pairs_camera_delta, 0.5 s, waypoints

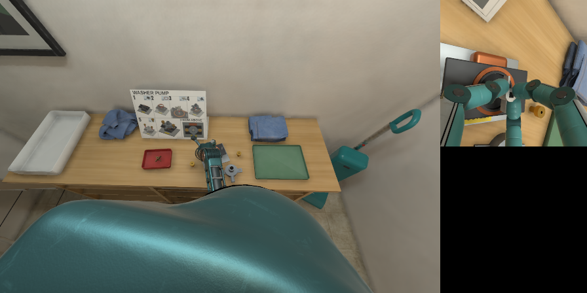R -37 6 900, 28 -19 94, 94 -15 -31, 9, tips 0 -15 152, 6 4 148, -14 8 151. Base. Camera 885, 0 -50 -87

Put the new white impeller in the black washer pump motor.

position x=+0 y=+7 z=+12 grip=-9 thumb thumb_x=-1 thumb_y=+10 thumb_z=-5 index index_x=+0 index_y=-2 index_z=+1 middle middle_x=+9 middle_y=-12 middle_z=-6 | base forward=+0 left=+0 turn_left=+0.0
